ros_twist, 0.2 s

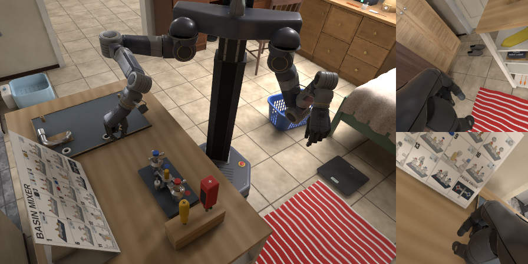R 473 -386 954, 1 0 -100, 61 -79 1, 2, tips 15 35 124, 16 60 125, 6 43 74, -10 40 66, -22 39 60. L 346 350 957, 0 0 -100, -100 0 0, 18, tips 15 -24 125, 15 -69 125, 6 -44 74, -10 -40 66, -22 -39 59. Base. Camera 1145 0 1693, -71 -8 -70, -16 99 4

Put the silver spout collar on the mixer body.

right_twist: {linear: {x: -0.135, y: -0.182, z: -0.037}, angular: {x: 0.03, y: -0.02, z: -0.60}}
right_gripper: {position: 0.006}
right_thumb: {thumb_x: 0.000, thumb_y: 0.000, thumb_z: 0.000}
right_index: {index_x: 0.000, index_y: 0.000, index_z: 0.000}
right_middle: {middle_x: 0.000, middle_y: 0.000, middle_z: 0.000}
right_ring: {ring_x: 0.000, ring_y: 0.000, ring_z: 0.000}
right_little: {little_x: 0.000, little_y: 0.000, little_z: 0.000}
left_twist: {linear: {x: 0.000, y: 0.000, z: 0.000}, angular: {x: 0.00, y: 0.00, z: 0.00}}
left_gripper: {position: 0.017}
left_thumb: {thumb_x: 0.000, thumb_y: 0.000, thumb_z: 0.000}
left_index: {index_x: 0.000, index_y: 0.000, index_z: 0.000}
left_middle: {middle_x: 0.000, middle_y: 0.000, middle_z: 0.000}
left_ring: {ring_x: 0.000, ring_y: 0.000, ring_z: 0.000}
left_little: {little_x: 0.000, little_y: 0.000, little_z: 0.000}
cmd_vel: {linear: {x: 0.000, y: 0.000}, angular: {z: 0.00}}
